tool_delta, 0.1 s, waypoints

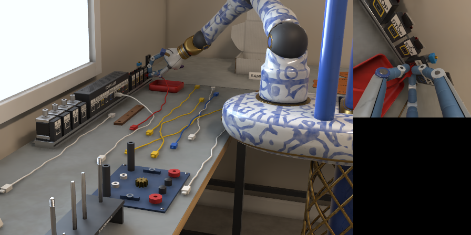R -93 467 2047, -79 57 21, -6 -42 90, 10, tips 0 -14 146, 7 3 143, -14 9 147. Base. Camera 527, 1 31 95, 100 -2 0

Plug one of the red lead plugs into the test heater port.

R500502502500499501490t501506497i500500500m505492497 B500500500
